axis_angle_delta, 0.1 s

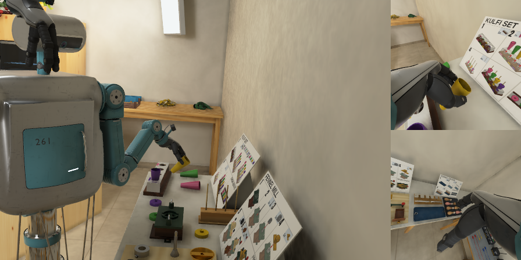R 438 -177 611, 0 0 -100, 100 0 0, 96, tips 15 -12 123, 21 106 124, 4 106 125. L 57 630 155, 59 22 -78, 52 -84 16, 35, tips 15 -21 124, 21 -72 126, 4 -70 125. Base. Camera 1221 -502 662, -68 70 -21, 70 71 7

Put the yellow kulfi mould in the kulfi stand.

right position: 0.0 0.0 0.0
left position: -1.8 -0.7 0.8; rotation: 0.43 -0.81 -0.40 10.0; gripper: 2.0; thumb: 0.1 -2.0 -0.5; index: 0.0 1.3 -0.3; middle: 0.0 0.6 -0.2
base: 0.0 0.0 0.0
